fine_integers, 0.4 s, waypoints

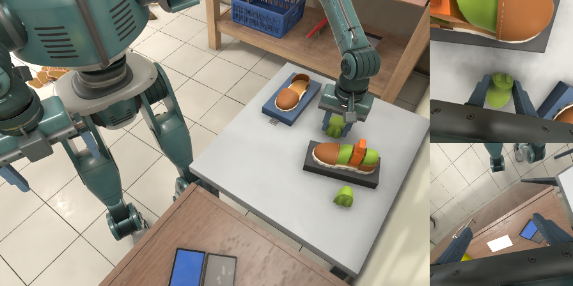R 318 -152 242, 0 0 -100, 0 100 0, 110. L 403 456 23, 0 -1 -100, -85 -52 0, 40. Base. Camera 715 -63 675, -54 28 -79, 52 85 -5
31794,-15226,24186,3,31413,3,11000,40257,45633,2296,27357,-15317,83,4046,0,0,0

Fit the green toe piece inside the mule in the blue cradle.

31785,-15233,24191,3,31412,4,11000,38082,45890,5750,23316,-20510,492,3054,-21,-3,1
